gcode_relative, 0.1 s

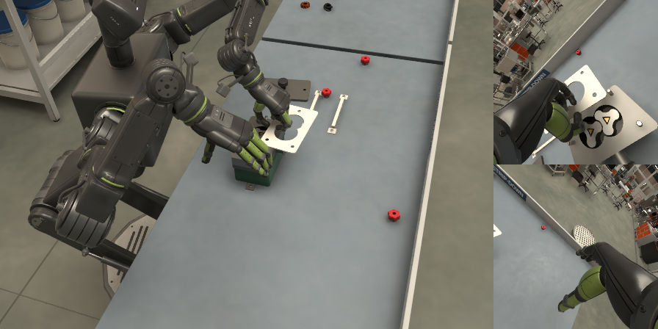R 379 -356 355, 0 0 -100, 100 0 0, 96, tips 15 -12 123, 21 106 124, 4 106 125, -13 107 122, -28 104 102. L 403 -21 138, 1 2 -100, -96 29 0, 7, tips 18 -30 107, 18 -62 109, 6 -44 66, -10 -40 60, -20 -37 57. Base. Camera 565 -1064 1092, -16 68 -72, 98 16 -7

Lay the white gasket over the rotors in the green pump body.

T2 G91 G1 X-4.6 Y1.2 Z-1.6 A0.0 B-0.1 C1.8 S0.0
